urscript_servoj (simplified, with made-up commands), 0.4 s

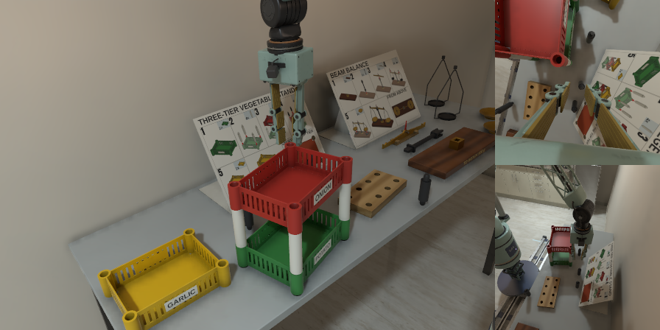R joints 7 33 108 1 40 70, 745 -85 219, -2 1 -100, 98 22 -1, 42. Torso joints 149. Base. Camera 21 591 683, 71 -51 -48, -62 -78 -9
servoj([0.1230, 0.5833, 1.8775, 0.0173, 0.6986, 1.2139])
rq_move(195)
set_torso([0.149])
set_base([0.000, 0.000, 0.0000])

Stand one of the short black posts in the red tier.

servoj([0.1352, 0.6836, 1.8693, 0.0046, 0.5820, 1.2112])
set_base([0.000, 0.000, 0.0001])
